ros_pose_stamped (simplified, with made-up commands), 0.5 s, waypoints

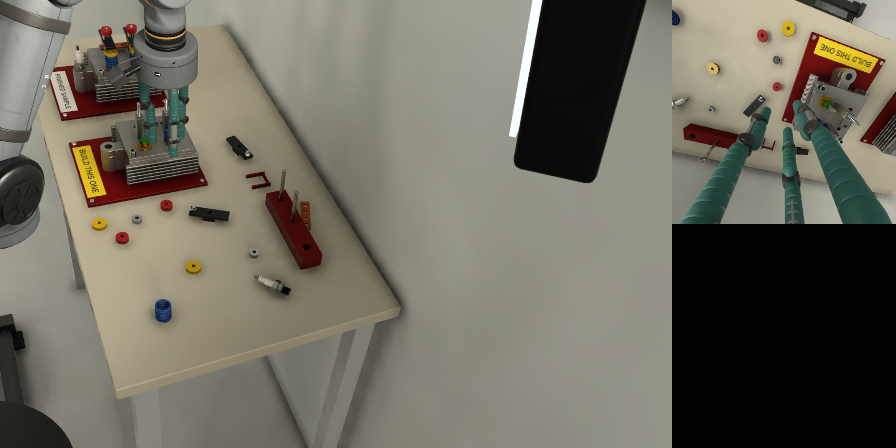R 484 139 1000, 1 1 -100, -86 51 0, 41. Base. Camera 224 -830 1808, 40 59 -70, 89 -42 15
pose: {position: {x: 0.4839, y: 0.1391, z: 1.0003}, orientation: {x: -0.495, y: 0.869, z: 0.002, w: 0.005}}
gripper: {position: 0.0414}
base: {forward: 0.0000, left: 0.0000, turn_left: 0.000}

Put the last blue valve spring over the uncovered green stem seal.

pose: {position: {x: 0.4267, y: -0.0372, z: 0.9669}, orientation: {x: -0.496, y: 0.868, z: 0.001, w: -0.001}}
base: {forward: 0.0000, left: -0.0001, turn_left: 0.000}
